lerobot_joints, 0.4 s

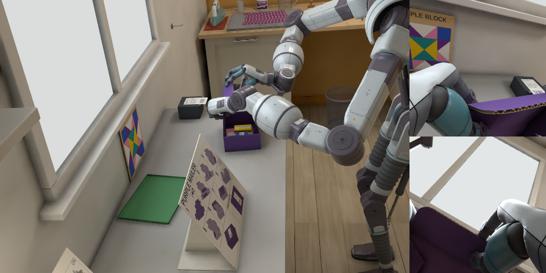R joints 75 39 -101 118 -47 -81 106, 679 -8 1074, 90 13 -41, 41 6 91, 0, tips 22 49 151, 30 68 155, 5 67 157. L joints 42 42 -38 106 52 -49 57, 712 100 991, 4 -68 -73, -100 -5 0, 3, tips 21 -35 154, 30 -59 153, 6 -59 152. Torso joints 550. Base. Camera 397 1988 1941, 18 -86 -48, -98 -15 -11
{"right_j1.pos": 74.9, "right_j2.pos": 38.8, "right_j3.pos": -101.4, "right_j4.pos": 117.9, "right_j5.pos": -47.4, "right_j6.pos": -80.7, "right_j7.pos": 106.4, "right_grip.pos": 0, "right_thumb_x.pos": 21.8, "right_thumb_y.pos": 49.1, "right_thumb_z.pos": 151.2, "right_index_x.pos": 30.3, "right_index_y.pos": 68.0, "right_index_z.pos": 154.9, "right_middle_x.pos": 5.5, "right_middle_y.pos": 67.0, "right_middle_z.pos": 156.5, "left_j1.pos": 42.1, "left_j2.pos": 41.9, "left_j3.pos": -37.8, "left_j4.pos": 105.5, "left_j5.pos": 51.6, "left_j6.pos": -48.6, "left_j7.pos": 57.4, "left_grip.pos": 3, "left_thumb_x.pos": 20.5, "left_thumb_y.pos": -35.3, "left_thumb_z.pos": 153.6, "left_index_x.pos": 30.1, "left_index_y.pos": -58.7, "left_index_z.pos": 153.5, "left_middle_x.pos": 5.8, "left_middle_y.pos": -59.5, "left_middle_z.pos": 152.4, "t1.pos": 550.3, "forward.pos": 0.0, "left.pos": 0.0, "turn_left.pos": 0.0}

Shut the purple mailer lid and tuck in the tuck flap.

{"right_j1.pos": 72.9, "right_j2.pos": 37.9, "right_j3.pos": -102.7, "right_j4.pos": 114.7, "right_j5.pos": -55.3, "right_j6.pos": -82.3, "right_j7.pos": 109.8, "right_grip.pos": 1, "right_thumb_x.pos": 22.4, "right_thumb_y.pos": 52.3, "right_thumb_z.pos": 150.2, "right_index_x.pos": 29.7, "right_index_y.pos": 59.9, "right_index_z.pos": 152.1, "right_middle_x.pos": 6.1, "right_middle_y.pos": 59.2, "right_middle_z.pos": 153.2, "left_j1.pos": 42.3, "left_j2.pos": 41.9, "left_j3.pos": -37.8, "left_j4.pos": 105.4, "left_j5.pos": 51.7, "left_j6.pos": -48.6, "left_j7.pos": 57.3, "left_grip.pos": 0, "left_thumb_x.pos": 19.3, "left_thumb_y.pos": -53.0, "left_thumb_z.pos": 148.5, "left_index_x.pos": 29.7, "left_index_y.pos": -54.5, "left_index_z.pos": 151.7, "left_middle_x.pos": 6.5, "left_middle_y.pos": -53.6, "left_middle_z.pos": 149.2, "t1.pos": 549.4, "forward.pos": 0.0, "left.pos": -0.1, "turn_left.pos": 0.0}
